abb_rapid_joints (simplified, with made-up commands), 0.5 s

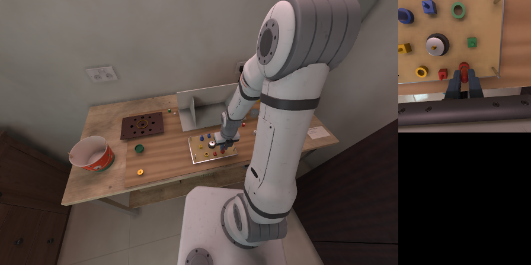R joints -10 21 141 0 18 -7, 384 60 888, 0 0 -100, 31 -95 0, 13. Torso joints 521. Base. Head 5 54. Camera -4 156 1543, 59 5 -81, 8 -100 0
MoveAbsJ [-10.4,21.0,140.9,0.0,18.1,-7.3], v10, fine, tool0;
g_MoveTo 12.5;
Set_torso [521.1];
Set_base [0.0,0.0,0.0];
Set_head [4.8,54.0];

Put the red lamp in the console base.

MoveAbsJ [-10.6,23.4,141.1,0.0,15.5,-7.2], v30, fine, tool0;
g_MoveTo 0.0;
Set_base [-0.1,0.0,0.0];
Set_head [4.7,54.0];
